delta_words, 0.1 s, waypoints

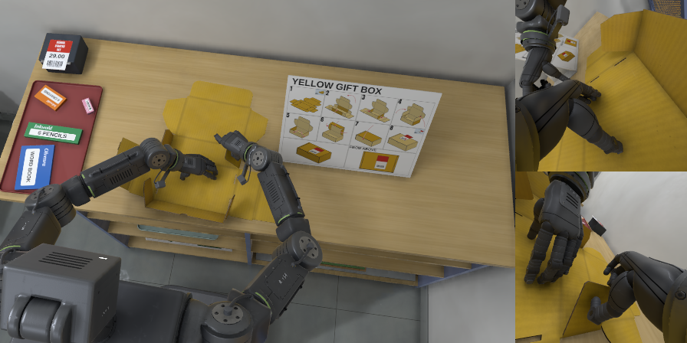R -93 1254 551, -26 93 24, -70 -36 62, 29, tips 12 11 90, 13 68 91, 5 36 62, -8 34 55, -18 33 50. L -178 1290 470, 3 100 0, -100 3 -5, 81, tips 13 9 103, 18 -89 104, 3 -90 105, -11 -90 102, -24 -87 86. Base. Camera 1303, 0 93 35, 100 0 0

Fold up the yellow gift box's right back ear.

R left 26 down 30 away 6 tipaway 0 close 1t500500500i500500500m500500500r500500500l500500500 L down 7 tipaway 0t499497500i499500500m500500502r500500500l500500500 B500500500
